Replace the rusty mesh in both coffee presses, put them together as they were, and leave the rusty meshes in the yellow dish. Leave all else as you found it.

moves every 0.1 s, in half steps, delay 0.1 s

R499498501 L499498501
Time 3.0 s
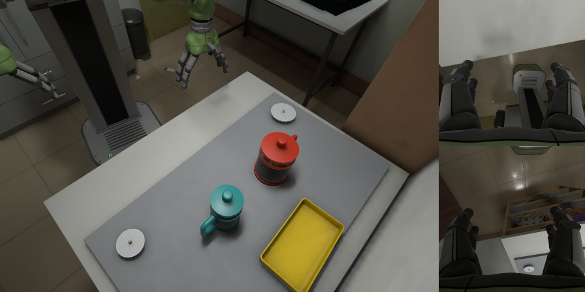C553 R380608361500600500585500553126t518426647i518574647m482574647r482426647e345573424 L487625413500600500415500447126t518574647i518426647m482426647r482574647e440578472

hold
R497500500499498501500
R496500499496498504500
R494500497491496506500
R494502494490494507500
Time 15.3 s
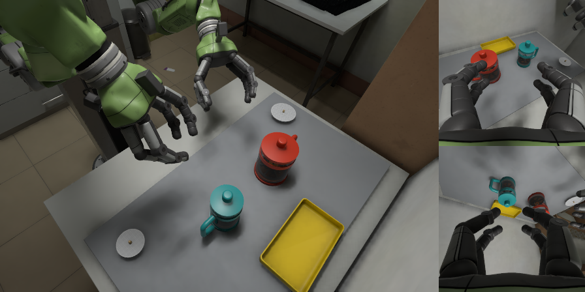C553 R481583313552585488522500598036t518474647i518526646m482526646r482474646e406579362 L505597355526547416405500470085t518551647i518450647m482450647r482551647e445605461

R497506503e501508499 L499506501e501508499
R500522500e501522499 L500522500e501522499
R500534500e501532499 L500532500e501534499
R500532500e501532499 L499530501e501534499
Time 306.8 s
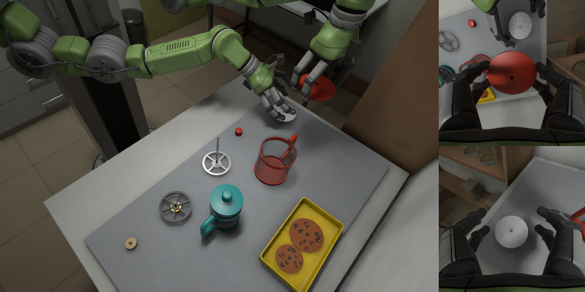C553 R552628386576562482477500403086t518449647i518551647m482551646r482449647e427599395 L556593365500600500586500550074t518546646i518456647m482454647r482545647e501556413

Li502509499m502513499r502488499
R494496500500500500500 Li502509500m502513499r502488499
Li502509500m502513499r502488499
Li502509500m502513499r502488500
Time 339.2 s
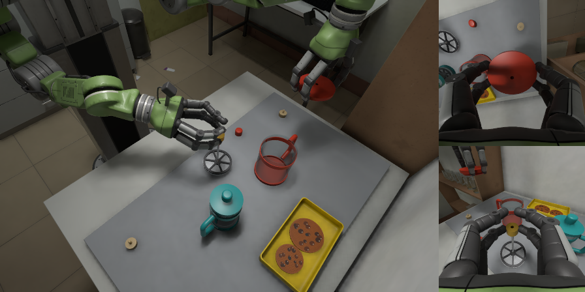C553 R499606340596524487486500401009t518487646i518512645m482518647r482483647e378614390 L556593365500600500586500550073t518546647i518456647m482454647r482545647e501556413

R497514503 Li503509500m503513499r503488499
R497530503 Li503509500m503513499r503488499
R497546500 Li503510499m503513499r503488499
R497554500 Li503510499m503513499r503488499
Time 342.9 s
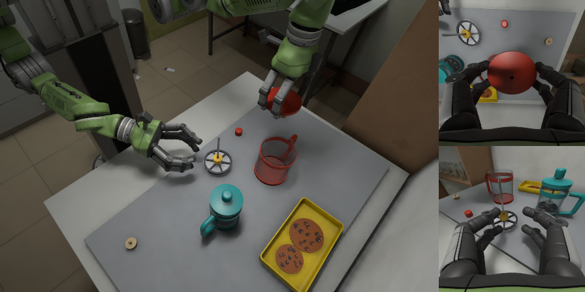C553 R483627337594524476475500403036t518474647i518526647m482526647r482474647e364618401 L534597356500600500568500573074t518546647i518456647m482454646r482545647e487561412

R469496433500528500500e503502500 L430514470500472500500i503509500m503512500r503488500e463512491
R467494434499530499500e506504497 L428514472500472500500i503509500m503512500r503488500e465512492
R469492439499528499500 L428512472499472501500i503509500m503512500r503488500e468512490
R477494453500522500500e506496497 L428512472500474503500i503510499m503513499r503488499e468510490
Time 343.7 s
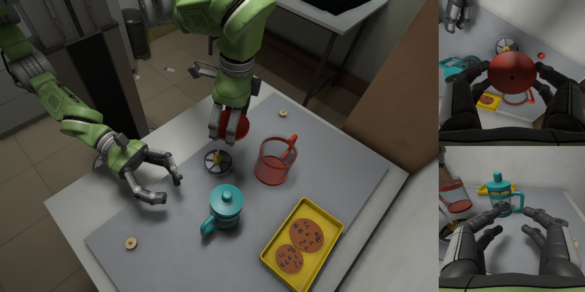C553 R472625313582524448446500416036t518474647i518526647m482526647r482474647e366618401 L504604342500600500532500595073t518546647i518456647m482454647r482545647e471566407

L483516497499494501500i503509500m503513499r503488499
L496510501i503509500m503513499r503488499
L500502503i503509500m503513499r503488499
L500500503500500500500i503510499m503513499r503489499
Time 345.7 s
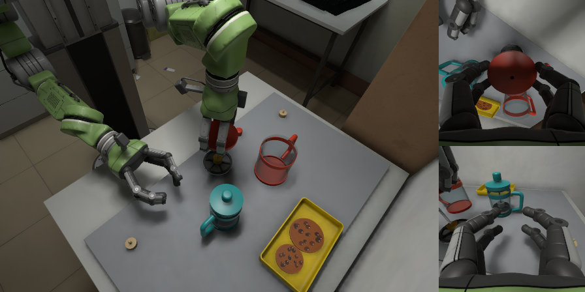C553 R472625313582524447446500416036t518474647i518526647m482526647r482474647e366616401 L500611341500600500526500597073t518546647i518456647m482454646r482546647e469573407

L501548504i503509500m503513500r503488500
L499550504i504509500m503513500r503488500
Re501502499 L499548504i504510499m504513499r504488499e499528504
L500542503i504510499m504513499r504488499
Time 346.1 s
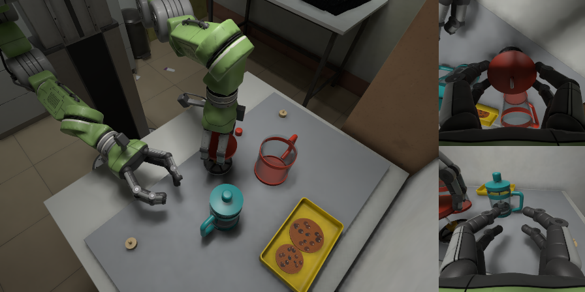C553 R472625313582524447446500416036t518474647i518526647m482526647r482474647e366616401 L500622341500600500526500597074t518546647i518456647m482454647r482545647e469582409

L500534503i504510499m504513499r504489499
L500524503i504509500m504513499r504488499
L500518503i504509500m504513499r504488499
L499508501i504509500m504513499r504488500
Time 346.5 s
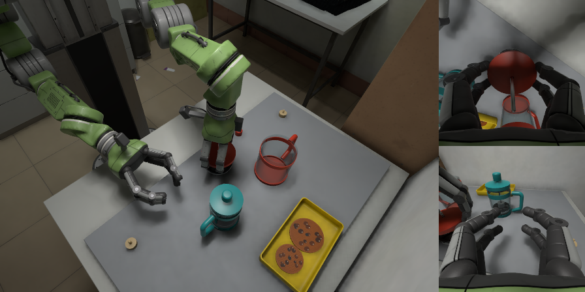C553 R472625313582524447446500416036t518474647i518526647m482526647r482474647e366616401 L500629341500600500526500597073t518546647i518456647m482454647r482545647e469585409

Li504510499m504513499r504489499
Li504510499m504513499r504489499
L500500503i504509499m504513499r504488499
Lt499495500i503507500m503509500r503491500
Lt500498500i501502500m501503500r501497500
Lt500501500i500499500m500499500r500501500
Lt500501500i500499500m500499500r500501500
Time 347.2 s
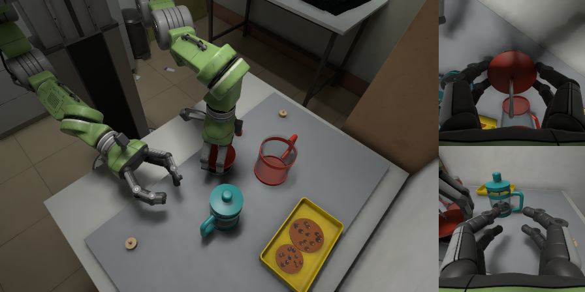C553 R472625313582524447446500416036t518474647i518526647m482526647r482474647e366616401 L500630341500600500526500597076t518547647i518455647m482453647r482547647e469586409

Lt500502500i500498500m500498500r500502500
Lt500503500i500498500m500498500r500502500
Lt500506500i500493500m500495500r500506500
Lt500504500r500505500
Lm500497500r500503500
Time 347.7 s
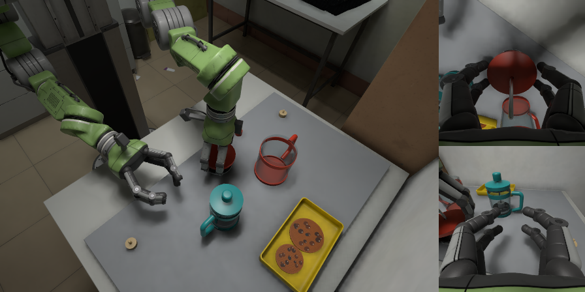C553 R472625313582524447446500416036t518474647i518526647m482526647r482474647e366616401 L500631341500600500526500597087t518552647i518449647m482449647r482551647e468586409

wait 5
L500498503
hold
L499498504
hold
hold
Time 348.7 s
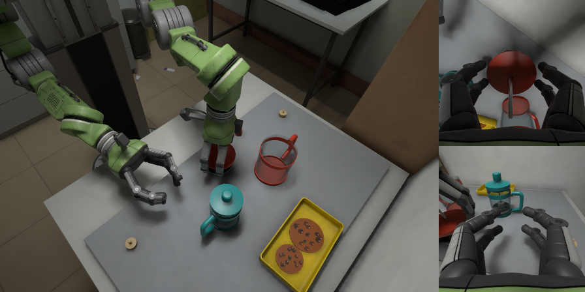C553 R472625313582524447446500416036t518474647i518526647m482526647r482474647e366616401 L500630341500600500526500597088t518552647i518448647m482448647r482552647e468586409

L501488501
L501480501
L500476500
L499478501
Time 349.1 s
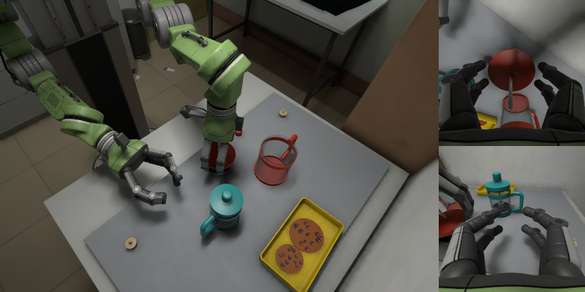C553 R472625313582524447446500416036t518474647i518526647m482526647r482474647e366616401 L500628341500600500526500597088t518552647i518448647m482448647r482552647e469584409

L499486501
hold
hold
hold
L499500504500458500500t500493500i500504500m500505500r500495500
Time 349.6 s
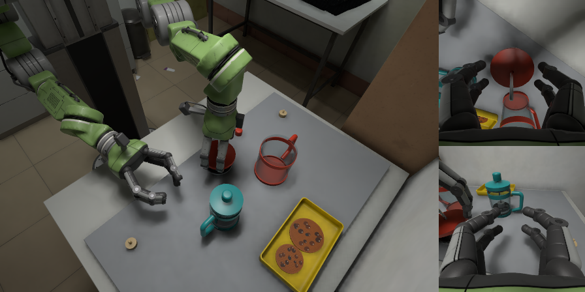C553 R472625313582524447446500416036t518474647i518526647m482526647r482474647e366616401 L500626341500600500526500597088t518552647i518448647m482448647r482552647e469582409

L500500506500418500500
L500500506500404500500i500504500r500495500
L499500504500404500500t500499500i500504500m500505500r500495500e500494500
L499498501500404500500i500505500m500505500r500495500e501506499
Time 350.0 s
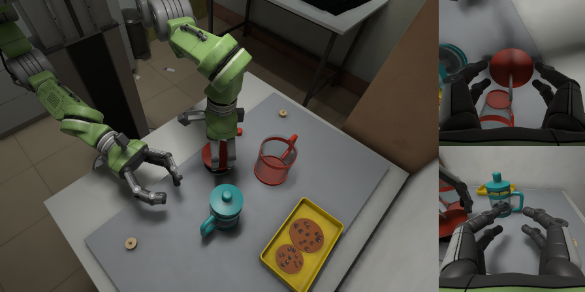C553 R472625313582524447446500416036t518474647i518526647m482526647r482474647e366616401 L500626341500600500468500595078t518546647i518451647m482452647r482547647e468579410

Re501496499 L499498501500404500500t500499500m500505500r500495500e501506496
L500498503500402500500t500498500i500505500m500505500r500495500
L500502503500402500500t500497500i500505500m500505500r500495500e500496500
L500500503500404500500t500496500i500505500m500505500r500495500e500502500
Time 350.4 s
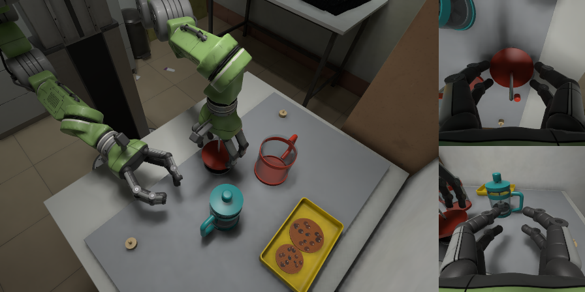C553 R472625313582524447446500416036t518474647i518526647m482526647r482474647e366616401 L500626341500600501413500549072t518545647i518457647m482458647r482541647e468579410

L499498501500404500500t500495500i500505500m500505500r500495500e500502500
L499498501499404499500t500495500i500505500m500505500r500495500e500500500
L500500503500404500500t500495500i500505500m500505500r500495500e499502501
L500500503500402500500t500495500i500505500m500505500r500495500
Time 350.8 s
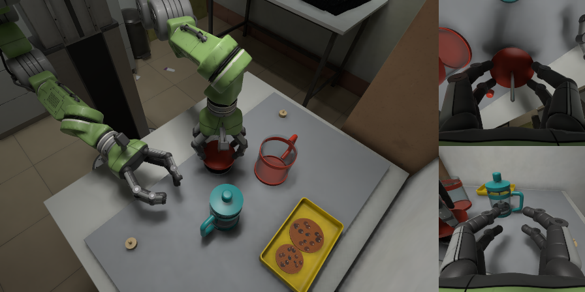C553 R472625313582524447446500416036t518474647i518526647m482526647r482474647e366616401 L500626341500600500401500487062t518540647i518462647m482463647r482537647e468579410

L500502503500410500500t500495500i500505500m500505500r500495500
L499512504500446500500t500495500i500505500m500505500r500495500
L499520504499490499500t500495500i500505500m500505500r500495500
L499522504500546500500t500495500i500505500m500505500r500495500
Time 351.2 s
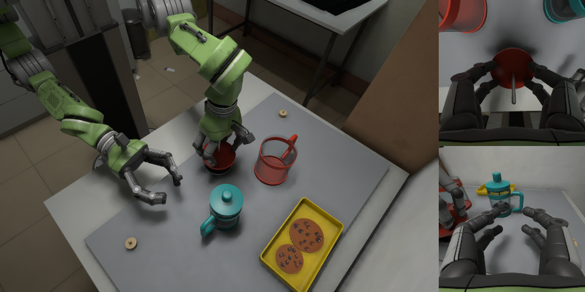C553 R472625313582524447446500416036t518474647i518526647m482526647r482474647e366616401 L500627341500600500426500433050t518534647i518467647m482469647r482531647e468577410

L499522504501592501500t500495500i500505500m500505500r500495500
Re501498499 L500522503503612500500t500495500i500505500m500505500e501538496
L501522504503618500500t500495500i500505500m500505500r500496500
L500522506503618500500t500495500i500500501m500504501r500496501
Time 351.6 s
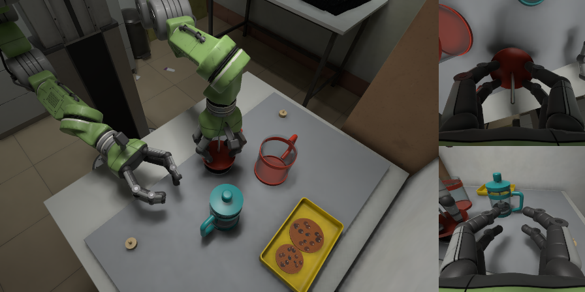C553 R472625314582524447446500416036t518474647i518526647m482526647r482474647e366616401 L500627341501600499400501492039t518527647i518473646m482475646r482525646e469582409

L500522506503618500500t500495500m500504501
L499522504503618500500t500495500i500498500m500504500r500497500
L499522504503618500500t500495500m500505500r500496500
L500522506503618500500m500505500e500518500
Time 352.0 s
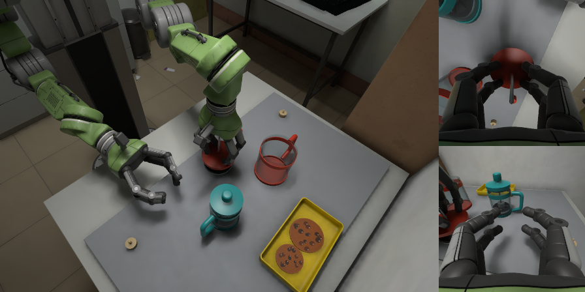C553 R471625314582524447446500416036t518474647i518526647m482526647r482474647e366616401 L500627341501600499422501563034t518523646i518473647m482477647r482522646e469585409

L501522504503618500500t500496500e500508503
L499520504503618500500t500497501i500499501m500504501r500497501e499510501
L499520504503618500500t500497501m500504501r500497501e499512501
L499520504503618500500t500497501m500499501r500497501e499514501
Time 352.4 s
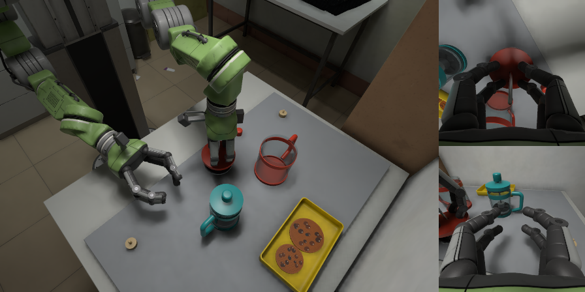C553 R472625313582524447446500416036t518474647i518526647m482526647r482474647e366615401 L500627341501600499499501600029t519517646i518472646m482482646r482518646e469586409

L499522504503618500500t500497500r500496500e499512501
L497522506503620500500t500497500m500497500r500496500e499510501
L498522507503618500500t500497501r500497501e499510501
L498522507504618499500r500497501e499512501
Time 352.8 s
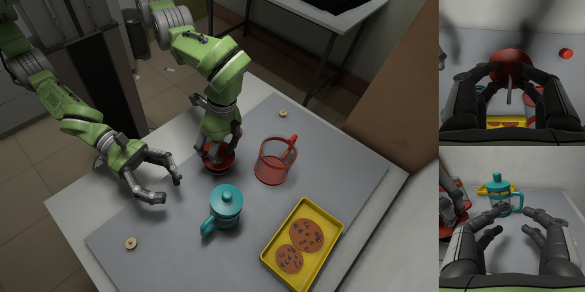C553 R472625313582524447446500416036t518474647i518526647m482526647r482474647e366616401 L500627341500600498576501565024t519512646i518471646m482483646r482513646e469586409

L500520506504618499500t500498501r500503501e497512500
Re500500500 L499522504503618500500t500501500i500501500m500500501r500501500e499516499
L497522506503618500500t500496498i500509498m500508498r500493498e497514503
L498522507503618500500t500496498i500510498m500508497r500492497e496512504
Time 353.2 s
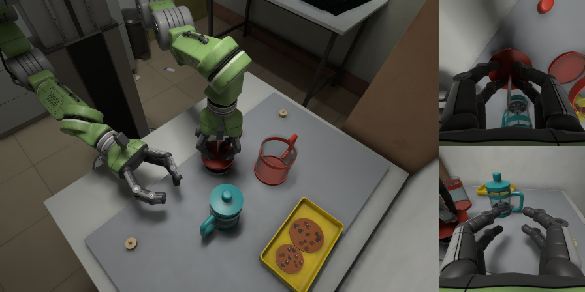C553 R472625313582524447446500416036t518474647i518526647m482526647r482474647e366616401 L500627341500600499599500483021t518508646i518471646m482482646r482511646e469586408

L500520506501618499500m500507498e497514503
L501518504501618499500t500499500i500504500r500497499e497514503
Re500498500 L501516504501618499500t500499500i500504500m500503500r500498499e499516501
L501516504500618500500t500499500i500504500m500503500r500496499
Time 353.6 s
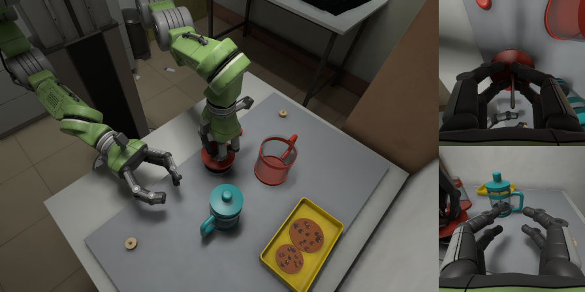C553 R472625314582524447446500416036t518474647i518526647m482526647r482474647e366615401 L500628341500600500541500409007t518503643i518480643m482490643r482504643e469587408

L499512504500610500500t500498500i500505500m500504500r500495499
L499500504501570501500t500497500i500505500m500505499r500493498
L500488503501526501500t500496499i500505499m500507498r500492497
L500486503t500495499i500506499m500509497r500489496
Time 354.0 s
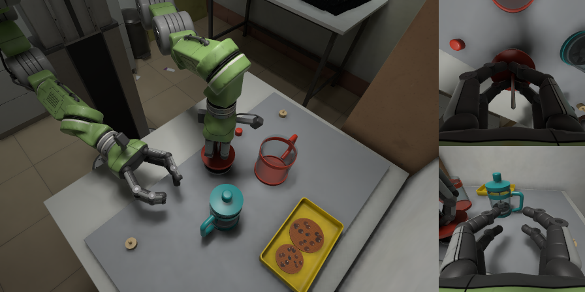C553 R472625313582524447446500416036t518474647i518526647m482526647r482474647e366615401 L500628341500600501479500402000t518501643i518486643m482491644r482503643e469588408

L497490503499502499500t500495498i500507498m500511496r500488495
Lt500506504i500495504m500496503r500504503
Lt500505504i500498504m500500503r500502503
Lt500504503i500500502m500501502
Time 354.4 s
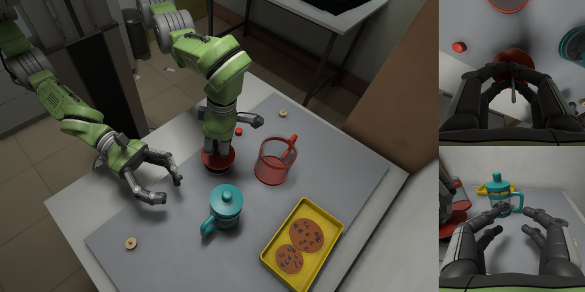C553 R472625313582524447446500416036t518474647i518526647m482526647r482474647e366615401 L500626341500600500478500402000t518500644i518486644m482490645r482503644e469588408

Li500504501m500504501
Li500506500m500506500r500499500
L499498501500478500500i500505500
L499498501500432500500i500506500
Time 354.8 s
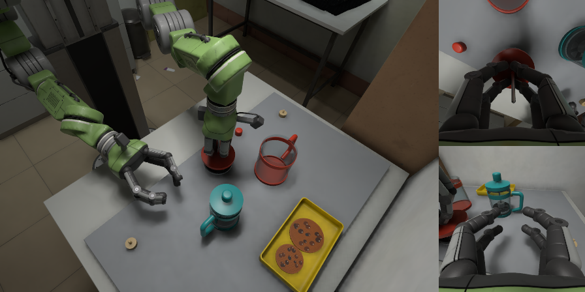C553 R472625313582524447446500416036t518474647i518526647m482526647r482474647e366615401 L500626341500600500478500402001t518504647i518487647m482491648r482505647e469588408

L499498499500398500500i500506500
L500500500500388500500i500506500
L499500501500386500500t500491495i500514493m500516492r500485492
L500500503500386500500t500494497i500508495m500511495r500490495
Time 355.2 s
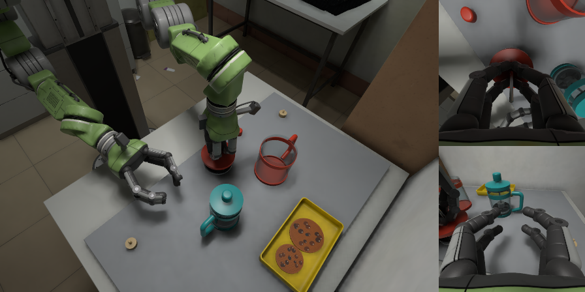C553 R472625313582524447446500416036t518474647i518526647m482526647r482474647e366615401 L500626341500600500543500410000t518505647i518492648m482493648r482506648e469583408

L500498503500386500500t500497499i500503498m500506498r500494498
Re501498499 L500498503500384500500t500496499i500505498m500507497r500493498e499496501
L497500503500384500500t500497499i500505498r500494498e500506500
L499500501500386500500i500504498m500506497r500495497e499504501
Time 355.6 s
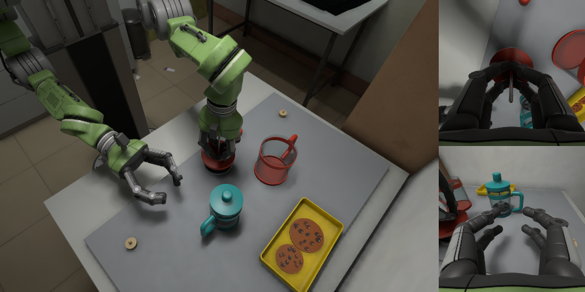C553 R472625313582524447446500416036t518474647i518526647m482526647r482474647e366615401 L500626341500600500597500475000t518504647i518492647m482494648r482506647e468579409

L500500503500386500500t500498498i500503498m500505497e501500499
L500500503500384500500i500504498e501500499
L499498501500384500500t500497498i500505498m500507497r500494497e500500500
L499498501500386500500t500497499m500507497e500502500
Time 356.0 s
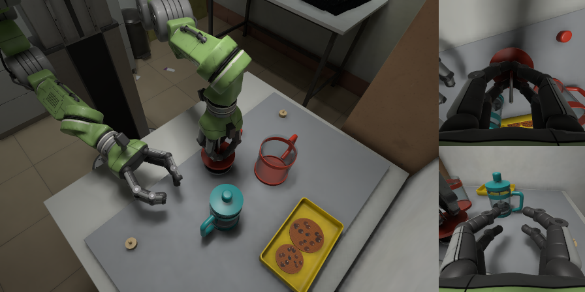C553 R472625313582524447446500416036t518474647i518526647m482526647r482474647e366615401 L500626341500600500581500558000t518504646i518491647m482493647r482506647e468580409

L499500501499386501500m500506497e500502500
L500500503499384501500r500495498e499500501
L500500503500384500500e500500500
L500500503500386500500e500502500
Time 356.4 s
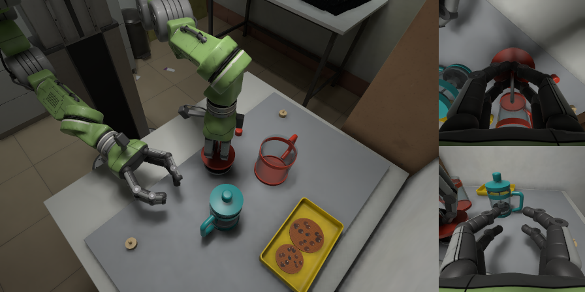C553 R472625313582524447446500416036t518474647i518526647m482526647r482474647e366615401 L500626341500600500507500600000t518504646i518491647m482493647r482506647e468580409

L500498503500386500500e500500500
L499498504500386500500e501500499
L497498503500384500500m500505498e500502500
L499500501500384500500t500498499r500496498e500502500
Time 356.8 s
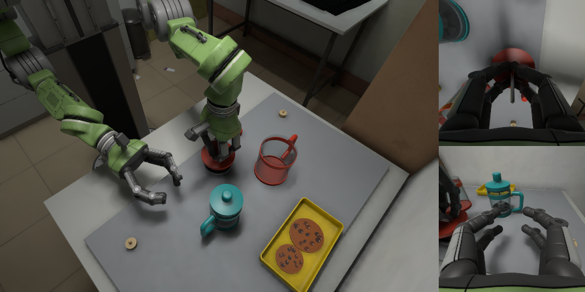C553 R472625313582524447446500416036t518474647i518526647m482526647r482474647e366615401 L500626341500600500428500570000t518504646i518491647m482493647r482506647e468580409

L499498501500386500500e501500499
L500500503500384500500e500500500
L500500503500384500500i500504498e500500500
L500500503500386500500
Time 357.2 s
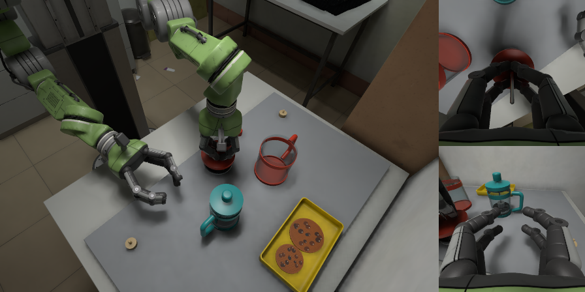C553 R472625313582524447446500416036t518474647i518526647m482526647r482474647e366615401 L500627341500600500402500478000t518504646i518491647m482493647r482506646e468580409

L500504503499408499500e499492504
L500516503499452499500
L499522504500508500500r500496498
L499522504501566501500t500487493i500519490m500520489r500481489
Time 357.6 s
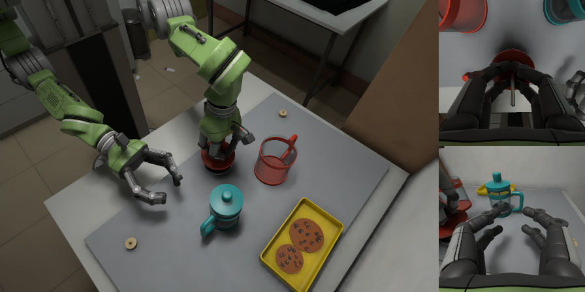C553 R472625313582524447446500416036t518474647i518526647m482526647r482474647e366615401 L500627341501600500427500432000t518504646i518491646m482494646r482506646e468579410

L499522504503604500500t500476484i500535476m500535475r500465475
L500520503503616500500t500469477i500544465m500543463r500456463
Re500498500 L499520504501618501500i500543466m500543464r500457464e501536496
L499518504501620501500t500471479i500543467m500543466r500457466
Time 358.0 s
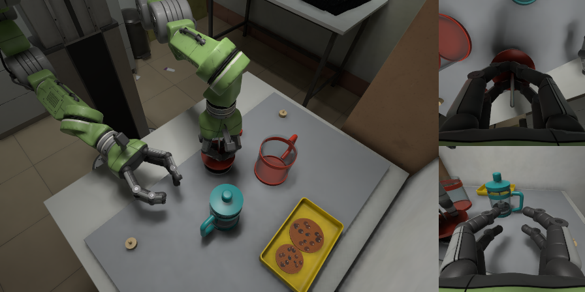C553 R472625313582524447446500416036t518474647i518526647m482526647r482474647e366615401 L500628341501600500400501500000t519501644i518493645m482495644r482504644e469583409

L499518504503620500500
L499518504503618500500
L500518506503618500500m500543465r500457465e501518501
L500518506501618501500m500544465r500456465e500510503
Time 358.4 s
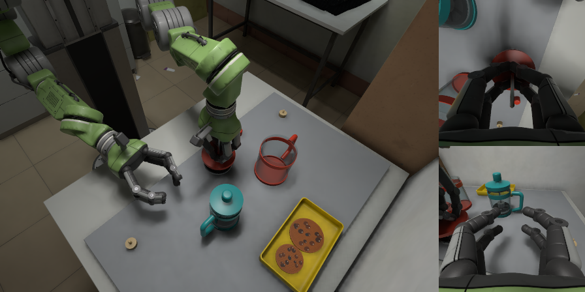C553 R472625313582524447446500416036t518474647i518526647m482526647r482474647e366615401 L500628340501600499429501570000t519501644i518493645m482496645r482504645e469587408

L500518506503618500500
L500518506503618500500e500510500
Re500504500 L500518506503618500500e500502503
L503520506503618500500e499506504
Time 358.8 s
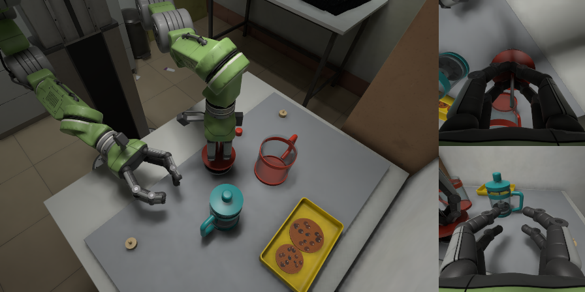C553 R471625313582524447446500416036t518474647i518526647m482526647r482474647e366614401 L500628340501600499508501600000t519501644i518493645m482496645r482505645e469587408

L503520506503618500500t500471479e499510501
Re500498500 L503520506503618500500e500514500
L501520504503618500500e499512501
L501520504501618499500e499508501
